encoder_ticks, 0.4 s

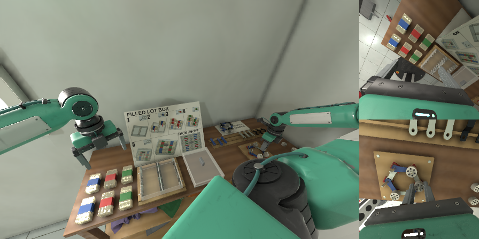R joints 56 127 -97 101 107 -53 -23, 124 -763 38, 0 0 -100, -17 -98 0, 25. L joints 99 11 -84 98 99 -96 88, 497 -64 235, 0 0 -100, 0 -100 0, 110. Torso joints 541. Base. Camera 117 -64 589, 59 -56 -58, -69 -73 0
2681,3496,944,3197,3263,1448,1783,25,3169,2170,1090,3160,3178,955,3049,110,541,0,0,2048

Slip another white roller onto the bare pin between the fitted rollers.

2683,3495,938,3197,3259,1458,1785,40,3169,2169,1090,3159,3178,955,3049,110,541,0,0,2048
